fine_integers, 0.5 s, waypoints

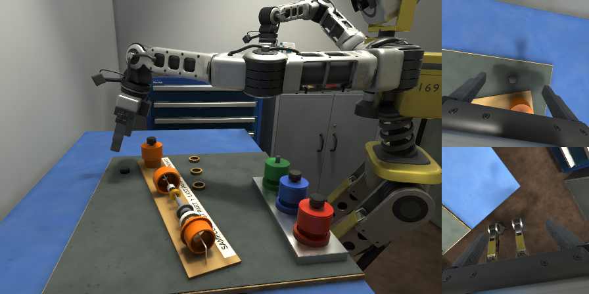R 391 -157 1045, 0 0 -100, 0 -100 0, 110. L 660 364 927, 29 12 -95, 38 -93 -1, 107. Base. Camera 218 941 1170, 28 -89 -35, -95 -30 3
39121,-15720,104468,-31410,20,-13,11000,65989,36370,92737,-29825,-5793,-4789,10717,0,0,0

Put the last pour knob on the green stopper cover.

39127,-15715,104461,-31411,19,-11,11000,66011,36554,86683,-29810,-5998,-4726,3316,-1,-1,3
